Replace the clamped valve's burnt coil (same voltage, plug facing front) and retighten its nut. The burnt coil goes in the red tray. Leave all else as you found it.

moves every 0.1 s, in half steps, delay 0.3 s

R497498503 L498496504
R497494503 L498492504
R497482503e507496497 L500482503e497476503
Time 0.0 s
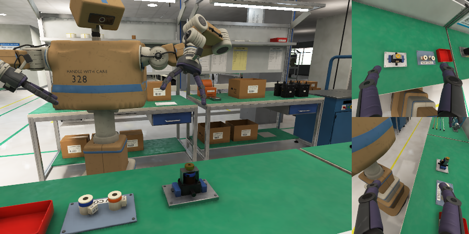C513 R396528434571560537549496413126t500426646i500574647e304495443 L507523428482577439410463479126t500575646i500426647e551475514

R500470503e510488497 L498470501e497460503
R500458503e512476496 L497458503e495448504
R497452503e512470496 L498452504e494444505
R498454504e510468497 L498452504e495448504
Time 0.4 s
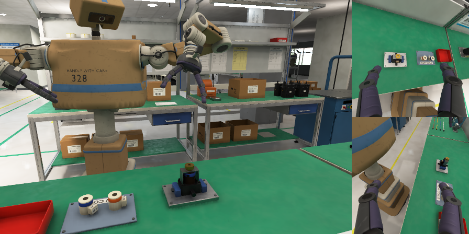C513 R396525434571560537549496413126t500426646i500574647e305495443 L507521428482577439410463479126t500575646i500426647e550474515

R498462504e507470499 L498460504e498456501
R497462503e506470498 L498462504e497458500
R497466503e506472498 L500466503e499460498
R500460503e506466498 L498460501e499456498
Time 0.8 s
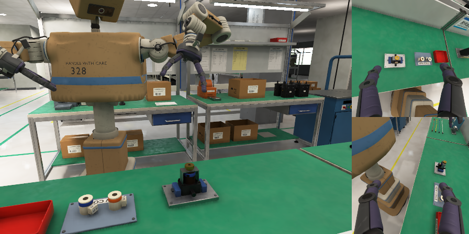C513 R396516434571560537549496413126t500426646i500574647e306489442 L507511428482577439410463479126t500575646i500426647e549463516

R500460503e506464498 L497458503e499454498
R497458503e506464498 L498456504e497452500
R497458503e506464498 L498456504e497452500
R497460503e506466498 L498458504e497456500
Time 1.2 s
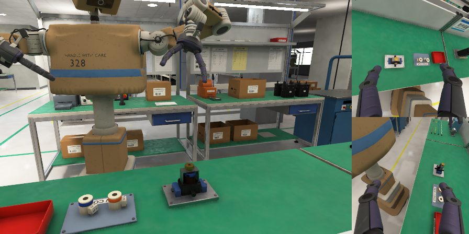C513 R396508434571560537549496413126t500426646i500574647e307482442 L507504428482577439410463479126t500575646i500426647e549454516

R497462503e506468498 L498462504e499458498
R498462504e504466499 L497460503e499456498
R498462504e504464499 L497462503e499456498
R497468503e503466500 L498468504e500460497
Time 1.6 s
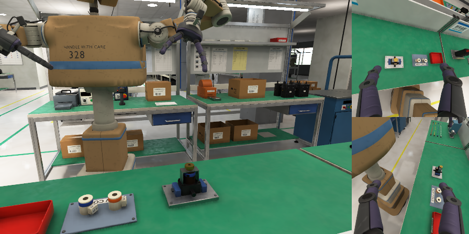C513 R396499434571560537549496413126t500426646i500574647e308475442 L507495428482577439410463479126t500575646i500426647e549444517

R497484503e500478500 L498482504e502476496
hold
hold
hold
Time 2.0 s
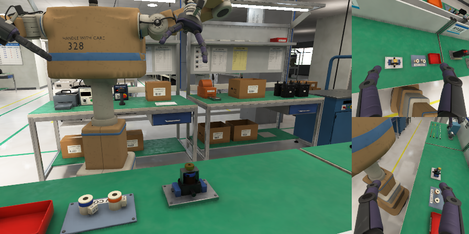C513 R396493434571560537549496413126t500426646i500574647e309468442 L507488428482577439409463479126t500575646i500426647e549436517

hold
hold
B501503502
B502510507
B503520514
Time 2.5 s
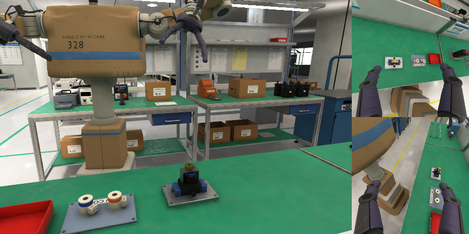C513 R396493434571560537549497413126t500426646i500574647e308467442 L507488428482577439410463479126t500575646i500426647e549435517

B505530520
R511496504 B507539526
B508548533
B509555538
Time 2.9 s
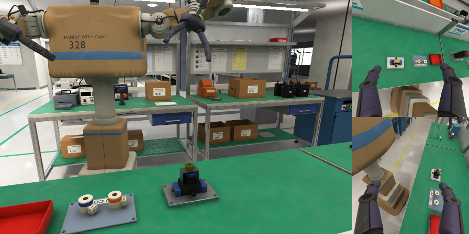C513 R401493433570560539551496414126t500426646i500574647e315467439 L512488430484577439410463477126t500575646i500426647e553435519

B510560541
B510565544
B510566545
B510566545
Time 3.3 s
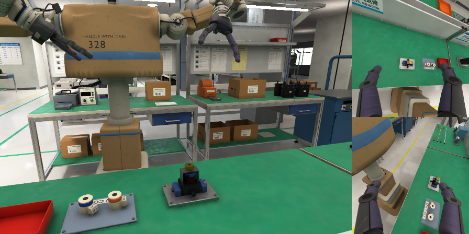C513 R430493430566560545558496419126t500426646i500574647e342467429 L541488438489577437413463469126t500575646i500426647e572435531

B510565545
B510563543
B509559540
B508552535
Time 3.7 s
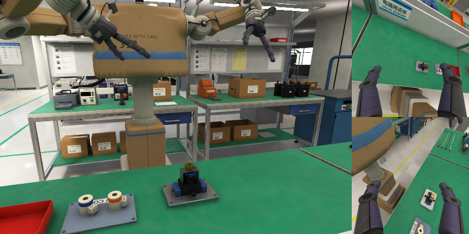C513 R470493432559560553569497428126t500426646i500574647e384467418 L579488454498577436418463457126t500575646i500426647e598435551

B507546532
B506536525
B505527518
B504519512
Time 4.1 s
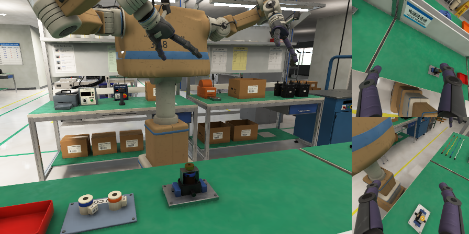C513 R507493438552560560577497437126t500426646i500574647e422467414 L612488474506577437423463448126t500575646i500426647e618435571

B501508506
hold
hold
hold
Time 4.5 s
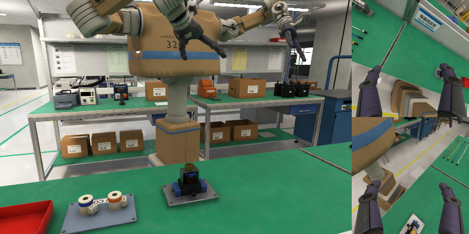C513 R524493442548560563581497441126t500426646i500574647e440467413 L627488484510577437427463443126t500575646i500426647e627434582

hold
hold
hold
hold
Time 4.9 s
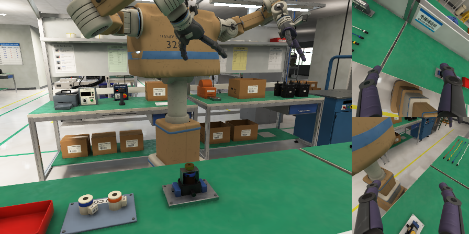C513 R523493442548560563581496442126t500426646i500574647e441467413 L626488485510577437427463443126t500575646i500426647e627435583

hold
R495524491498504507500t500510500i500490500e499490498
R498552481495510517500t500512500i500488500e496484501
R497574471492516522500t500511500i500489500e497482497
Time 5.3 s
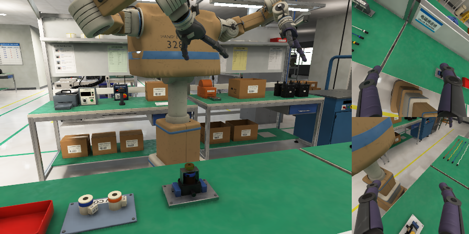C513 R524493443548560563581496442126t500426646i500574647e441467413 L627488485510577437427463443126t500575646i500426647e628435583

R495588465490518526500t500508499i500490499e503478497
R491594461489518527500t500506500i500489500e512478498
R489594460484518528500t500506500i500489500e522486498
R486594460481518528500t500506500i500488500e529500497
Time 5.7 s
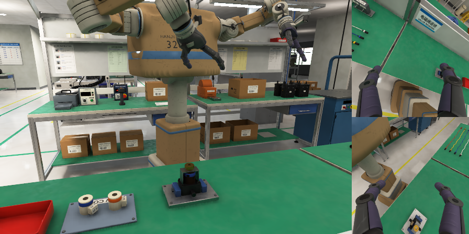C513 R524503438546567558577503436109t500437646i500562647e441464413 L627488485510577437427463443126t500575646i500426647e627435583

R481594461480516529500t500507500i500489500
R479590461477514529500t500507500i500489500
R476590458474514529500t500508500i500488500
R475586456471514528500t500508500i500488500
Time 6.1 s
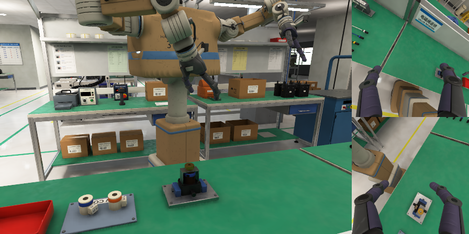C513 R522525429536581546566512426089t500445646i500550647e444462413 L627488485510577437427463443126t500575646i500426647e627435583

R472586453470514529500t500508500i500495500
R471584451469512528500t500508500i500495500
R471580451467510526500t500509500
R474562462471506521500t500503500i500493499
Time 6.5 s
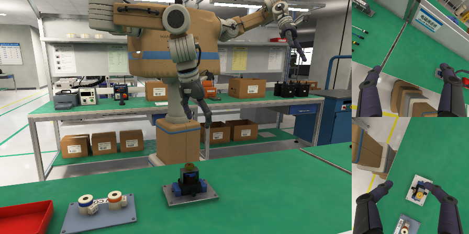C513 R517546419521594527555511418066t500454646i500536647e453466414 L627488485510577437427463443126t500575646i500426647e627435583

R480542472479504515500t500516497i500473492
R489520486488502507500t500503500i500498500
R496504498t500516497i500484496
Rt500497501i500514503
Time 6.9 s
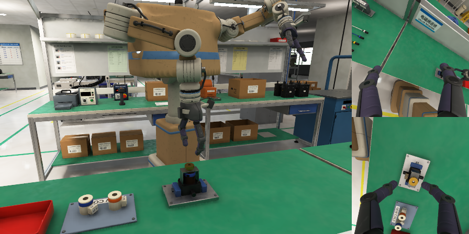C513 R511563408503600505548503412051t500463646i500531647e462471417 L627488485510577437427463443126t500575646i500426647e627435583

hold
hold
Ri500506501
R497496503
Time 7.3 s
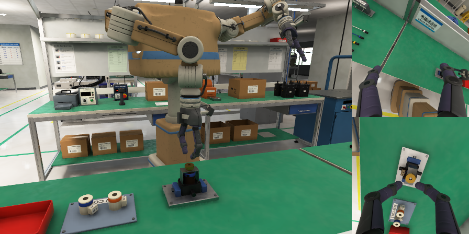C513 R510566406500600500547500412026t500475645i500518644e463473417 L627488485510577437427463443126t500575646i500426647e627435583

R495494504
hold
hold
hold
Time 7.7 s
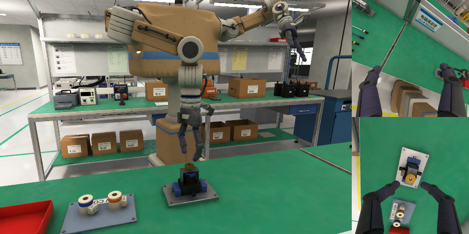C513 R510566406500600500547500412045t500468646i500531647e463473417 L627488485510577437427463443126t500575646i500426647e627435583

R497518500
R499538498t500506500i500494500
R499542498t500512500i500488500e522520511
R497536500t500512500i500488500
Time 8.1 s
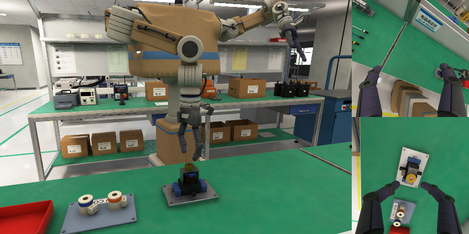C513 R510566406500600500547500412046t500468646i500531647e463472417 L627488485510577437427463443126t500575646i500426647e627435583

R496520501t500504499i500494498
R496504501t500515494i500477490
Rt500527487i500461479
R497498503500496500500t500535480i500452467
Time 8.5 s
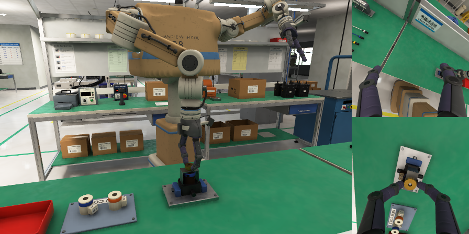C513 R510575406500600500547500412026t500479646i500521647e466477419 L627488485510577437427463443126t500575646i500426647e627435583

R497496503500486500500t500536479i500452466
R496496501500472500500t500536478i500451465
R497496500499452498500
R498496501499432498500
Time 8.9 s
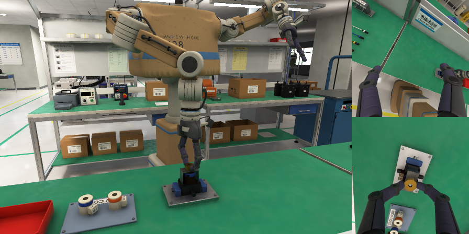C513 R510575406500600500549500413022t500481645i500519645e466477420 L627488485510577437427463443126t500575646i500426647e627435583

R498496501500412500500
R497496500500398500500
R498496501500392500500e517472502
R498496501500388500500
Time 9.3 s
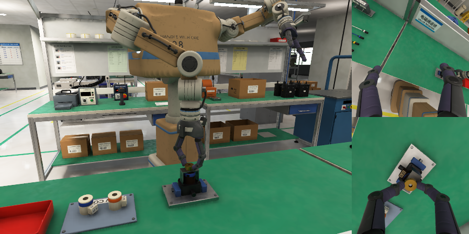C513 R510575406500600500580500441021t500481644i500519645e466476419 L627488485510577437427463443126t500575646i500426647e627435583

R498496501500390500500
R498496501500388500500e513492503
R498496501500390500500e504502502
R497496503500390500500
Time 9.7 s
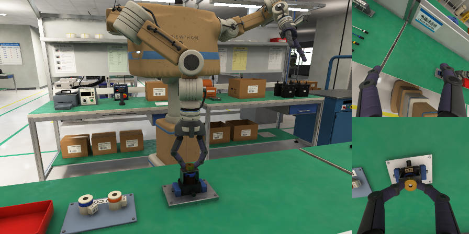C513 R510575406500600500598500519021t500481644i500519645e469470419 L627488485510577437427463443126t500575646i500426647e627435583

R497496503500388500500e504502502
R497496503500388500500e501506502
R497496503500388500500e501504502
R497496503500390500500
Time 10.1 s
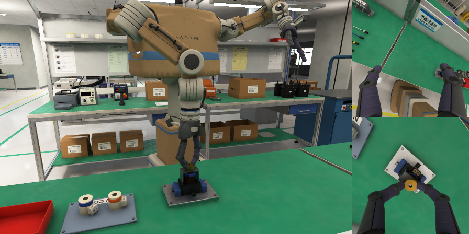C513 R510575406500600500553500585021t500481644i500519645e470469419 L627488485510577437427463443126t500575646i500426647e627435583

R497496503500388500500e507500502
R497496503500388500500e504504502
R496496501500390500500e501504502
R496496501500388500500e501504502
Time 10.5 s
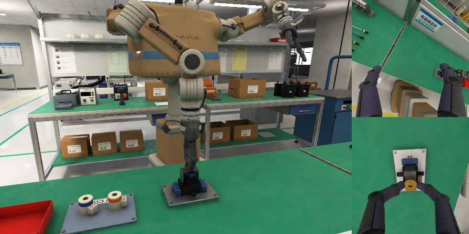C513 R510575406500600500472500596021t500481644i500519645e470469419 L627488485510577437427463443126t500575646i500426647e627435583

R496496501499388498500e502502499
R496496501499388498500e502502499
R496496501500390500500e504500502
R496496501500388500500e504498502
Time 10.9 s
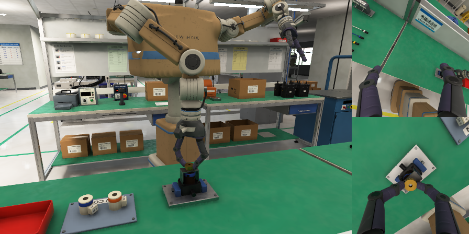C513 R510575406500600500410499543021t500481644i500519645e470469419 L627488485510577437427463443126t500575646i500426647e627435583

R496496501500390500500e504500502
R496496501500388500500e501502502
R497496500500388500500
R497496500500396500500t500528486i500460477
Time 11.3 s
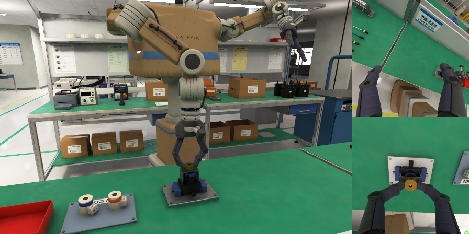C513 R510575406500600500407500463021t500481644i500519645e470469419 L627488485510577437427463443126t500575646i500426647e627435583

R497494500500438500500t500510497i500484495
R497494500502488499500t500499500i500501500
R497494500502546499500t500497500i500503500
R496496501499588498500t500497500i500503500
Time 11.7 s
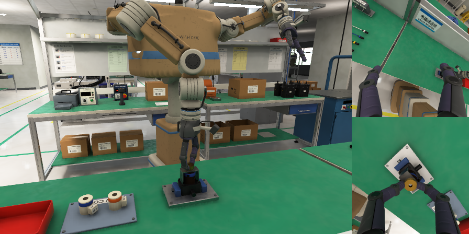C513 R510575406499600500459500409022t500481644i500519645e471467420 L627488485510577437427463443126t500575646i500426647e627435583

R497498503500608500500
R497498503500612500500
R497498503500612500500t500499500i500502500
R498498501500608500500t500498500i500503500
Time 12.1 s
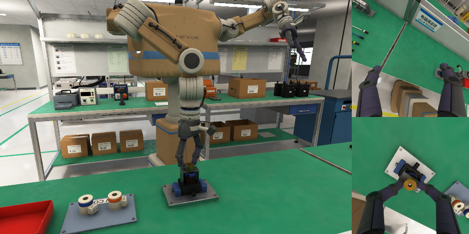C513 R510574406500600500427500432029t500477645i500522646e470468419 L627488485510577437427463443126t500575646i500426647e627435583

R498498501500610500500
R496498501500612500500t500498501i500503501
R496498501500610500500t500498501
R497498503500612500500
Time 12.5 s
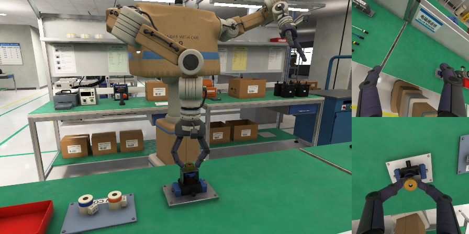C513 R510575406500600500400500509032t500475645i500524646e467473419 L627488485510577437427463443126t500575646i500426647e627435583

R497498503498612501500
R497498503498610501500t500499500
R497496503500608500500
R496496501500612500500
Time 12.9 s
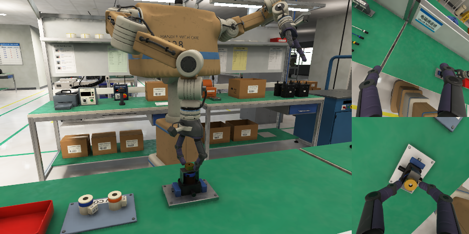C513 R510575406500600500440500580037t500473646i500527647e465478420 L627488485510577437427463443126t500575646i500426647e627435583

R496498501500610500500
R498498501500610500500e504506505
R498498501500610500500e504498502
R498498501499608498500
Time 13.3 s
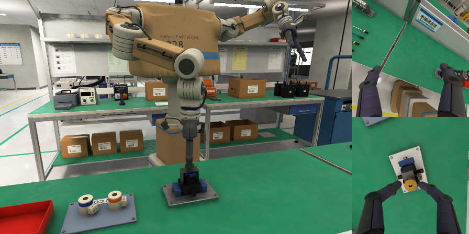C513 R510574406500600500518500598038t500472646i500527647e464483421 L627488485510577437427463443126t500575646i500426647e627435583

R497498503500610500500e501500502
R497498503500610500500e506494501
R498496501500610500500
R496496501500612500500e501500502
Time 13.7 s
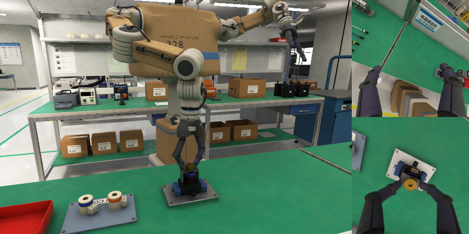C513 R510575406500600500585500553038t500472646i500527647e464485421 L627488485510577437427463443126t500575646i500426647e627435583

R496498501500610500500e500494500
R497498500499610498500
R498496501500608500500e504500502
R497498503500610500500t500505500i500495500
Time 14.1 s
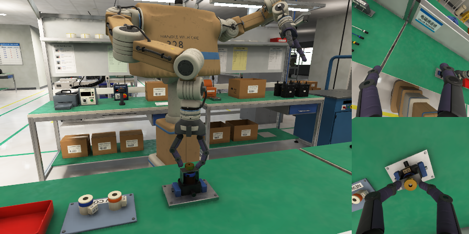C513 R510575406500600500596500473038t500472646i500527647e464484421 L627488485510577437427463443126t500575646i500426647e627435583

R497498503500610500500
R496498501500604500500t500505500i500495500
R496498501500562500500i500498500
R497498503500522500500t500509497i500487496
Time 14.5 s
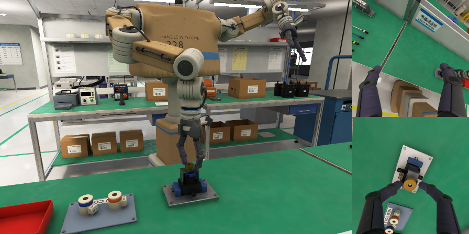C513 R510575406500600500545500411034t500475646i500525647e464485421 L627488485510577437427463443126t500575646i500426647e627435583

Rt500519493i500473489
Rt500525489i500464482
R498498501499492498500t500522490i500468484
R498498501499454498500t500521491i500470486e505486496
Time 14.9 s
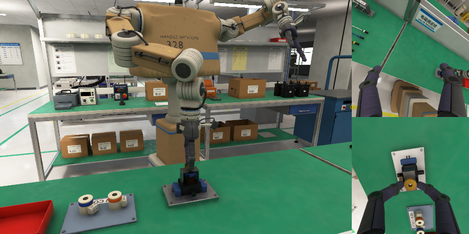C513 R510575406500600500508501400025t500479646i500520646e463488422 L627488485510577437427463443126t500575646i500426647e627435583

R498496501500414500500t500519493i500473488
R498498501500396500500t500518493i500474489
R498498501500392500500t500517494i500475490
R498498501500390500500t500516494i500477490
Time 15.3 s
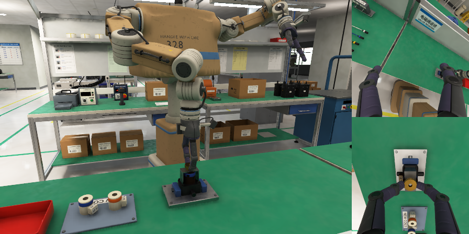C513 R510575406500600500531500405022t500480645i500519646e463486422 L627488485510577437427463443126t500575646i500426647e627435583

R498496501500390500500i500478491
R497498503500388500500t500515494
R498498501502390499500t500515495i500479492e512476496
R497496503502388499500i500480492
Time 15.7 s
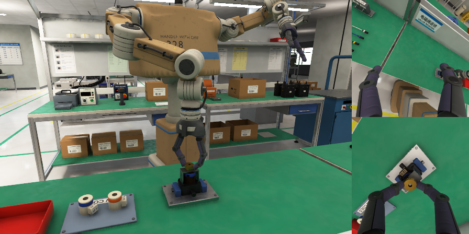C513 R510575406500600500591500457023t500480646i500519646e464483421 L627488485510577437427463443126t500575646i500426647e628435583

R497498503500390500500t500514495
R497498503500390500500
R498496501500390500500i500481493
R497498500500388500500t500513495
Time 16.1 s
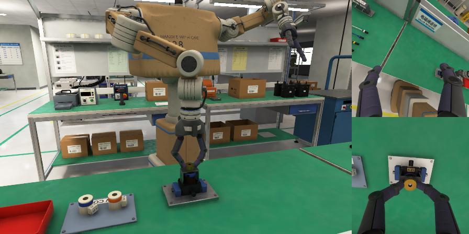C513 R510575406500600500592500539023t500480646i500519646e466478420 L627488485510577437427463443126t500575646i500426647e627435583

R497498500500388500500i500482493e517476502
R496498501500388500500
R496498501500390500500
R497498500500392500500t500513495i500480492
